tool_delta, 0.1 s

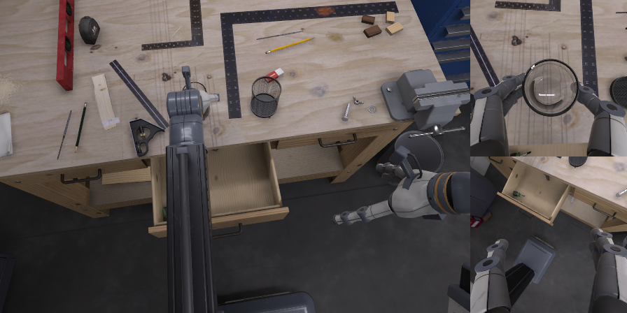R 242 589 142, -39 90 21, 74 17 65, 126, tips 0 -75 146, 12 74 147, -12 74 147. L -116 765 458, -5 82 57, 100 0 9, 70, tips 0 46 146, 12 -39 147, -12 -42 147. Camera 1018, -1 94 35, 100 1 0

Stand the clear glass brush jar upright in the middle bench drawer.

R500500500 L500500500500500500482t500477496i500516497m500519497
